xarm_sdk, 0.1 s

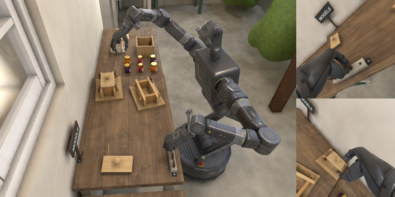R 584 -202 313, 0 0 -100, 99 12 0, 45, tips 15 16 125, 24 77 125, 6 76 125, -10 40 66, -21 39 59. L 433 390 62, 0 0 -100, -99 17 0, 3, tips 15 -37 124, 24 -55 126, 6 -56 125, -10 -40 63, -21 -40 57. Base. Camera 693 1004 1035, -16 -71 -69, -97 23 -1
right.set_servo_cartesian([583.7, -202.0, 313.4, -179.9, -0.2, 97.1])
right.set_gripper_position(400)
right.move_thumb(14.9, 16.4, 124.6)
right.move_index(23.6, 76.8, 125.4)
right.move_middle(6.0, 76.5, 125.3)
right.move_ring(-10.2, 40.0, 66.2)
right.move_little(-21.3, 39.3, 59.4)
left.set_servo_cartesian([432.7, 389.9, 61.6, -179.9, -0.2, -99.7])
left.set_gripper_position(28)
left.move_thumb(15.1, -37.2, 124.0)
left.move_index(24.0, -54.6, 125.9)
left.move_middle(6.3, -56.0, 125.3)
left.move_ring(-9.7, -40.3, 62.7)
left.move_little(-20.9, -39.7, 56.5)
base.move(0.0, 0.0, 0.0)

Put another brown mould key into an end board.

right.set_servo_cartesian([583.6, -201.9, 313.5, -179.9, -0.3, 97.1])
right.set_gripper_position(397)
right.move_thumb(14.9, 16.8, 124.6)
right.move_index(23.5, 76.4, 125.4)
right.move_ring(-10.3, 40.2, 65.5)
right.move_little(-21.6, 39.6, 59.3)
left.set_servo_cartesian([432.6, 388.7, 76.2, -179.8, -0.2, -99.7])
left.set_gripper_position(0)
left.move_thumb(16.7, -52.2, 118.9)
left.move_index(21.8, -44.4, 122.3)
left.move_middle(6.0, -48.1, 122.2)
left.move_ring(-9.7, -40.3, 59.7)
left.move_little(-20.9, -39.7, 55.1)
base.move(0.0, 0.2, 0.0)
